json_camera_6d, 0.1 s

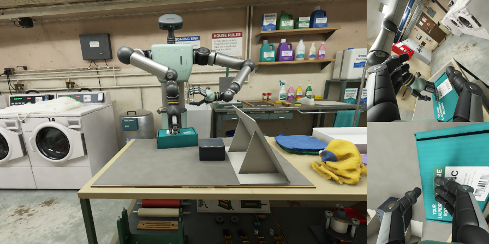R -49 51 1038, 6 100 5, -10 -5 99, 28, tips 0 -23 145, 23 22 147, 0 22 147, -23 22 147. L 54 -160 1185, -100 4 -2, 1 70 72, 78, tips 0 49 145, 23 -47 147, 0 -47 147, -23 -47 147. Base. Camera 1222, -4 -97 -24
{"right": {"position": [-0.049, 0.051, 1.038], "rotation": [-0.993, 0.062, -0.101, -0.104, -0.048, 0.993], "gripper": 0.028, "thumb": [0.000, -0.023, 0.145], "index": [0.023, 0.022, 0.147], "middle": [0.000, 0.022, 0.147], "ring": [-0.023, 0.022, 0.147]}, "left": {"position": [0.054, -0.160, 1.185], "rotation": [-0.043, -0.717, 0.696, 0.012, 0.696, 0.718], "gripper": 0.078, "thumb": [0.000, 0.049, 0.145], "index": [0.023, -0.047, 0.147], "middle": [0.000, -0.047, 0.147], "ring": [-0.023, -0.047, 0.147]}, "base": [0.000, 0.000, 0.000]}

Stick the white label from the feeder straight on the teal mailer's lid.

{"right": {"position": [-0.050, 0.055, 1.050], "rotation": [-0.993, 0.063, -0.101, -0.103, -0.043, 0.994], "gripper": 0.028, "thumb": [0.000, -0.023, 0.145], "index": [0.023, 0.022, 0.147], "middle": [0.000, 0.022, 0.146], "ring": [-0.023, 0.022, 0.147]}, "left": {"position": [0.054, -0.160, 1.185], "rotation": [-0.043, -0.717, 0.696, 0.012, 0.696, 0.718], "gripper": 0.079, "thumb": [0.000, 0.049, 0.145], "index": [0.023, -0.047, 0.147], "middle": [0.000, -0.048, 0.147], "ring": [-0.023, -0.047, 0.147]}, "base": [0.000, 0.000, 0.000]}
